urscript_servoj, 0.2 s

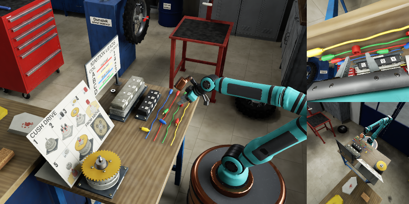R joints 63 -36 138 15 37 -23, 266 -322 39, 44 -52 -73, 76 65 0, 46. Base. Camera 981 786 1055, -34 -71 -62, -90 43 0
servoj([1.0978, -0.6308, 2.4019, 0.2668, 0.6529, -0.3932])
rq_move(149)
set_base([0.000, 0.000, 0.0000])

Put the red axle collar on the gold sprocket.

servoj([1.0970, -0.6259, 2.4283, 0.2761, 0.6227, -0.4056])
